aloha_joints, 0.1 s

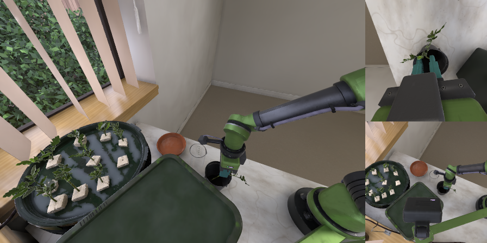R joints -50 13 -2 120 -15 57 157, 224 249 801, -2 -4 -100, -83 56 0, 20. Camera 58 471 1253, 69 -26 -67, -35 -94 0
[-0.869, 0.233, -0.029, 2.092, -0.267, 1.003, 2.742, 0.21]

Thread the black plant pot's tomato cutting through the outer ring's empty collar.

[-0.868, 0.259, -0.029, 2.105, -0.252, 0.954, 2.756, 0.21]
